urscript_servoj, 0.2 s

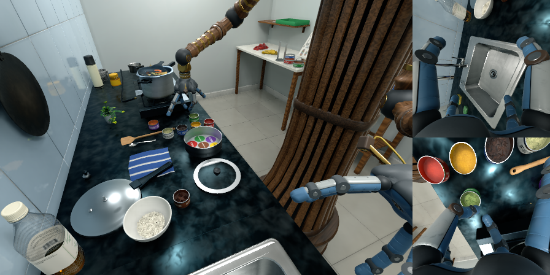R joints 106 58 -118 102 51 -74 89, 408 -575 92, 1 -1 -100, 20 -98 1, 14, tips 0 -17 179, 146 0 157, 0 17 179, -146 0 157. L joints 19 -1 6 113 41 -81 19, 660 315 260, 67 -40 -63, -66 -70 -26, 195, tips 0 110 179, 110 0 179, 0 -110 179, -110 0 179. Torso joints 638. Base. Camera 944 324 619, -48 -65 -59, -79 61 -4
servoj([1.8423, 1.0205, -2.0573, 1.7849, 0.8874, -1.2833, 1.5548]) # right
rq_move(237) # right
set_thumb([0.000, -0.017, 0.179]) # right
set_index([0.146, 0.000, 0.157]) # right
set_middle([0.000, 0.017, 0.179]) # right
set_ring([-0.146, 0.000, 0.157]) # right
servoj([0.3367, -0.0135, 0.1131, 1.9751, 0.7217, -1.4123, 0.3295]) # left
rq_move(0) # left
set_thumb([0.000, 0.110, 0.179]) # left
set_index([0.110, 0.000, 0.179]) # left
set_middle([0.000, -0.110, 0.179]) # left
set_ring([-0.110, 0.000, 0.179]) # left
set_torso([0.638])
set_base([0.000, 0.000, 0.0000])

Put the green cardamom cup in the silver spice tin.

servoj([1.8392, 1.0646, -2.0950, 1.7987, 0.9210, -1.2511, 1.5688]) # right
rq_move(236) # right
servoj([0.3361, -0.0108, 0.1125, 1.9731, 0.7197, -1.4127, 0.3312]) # left
set_base([0.000, 0.000, -0.0001])
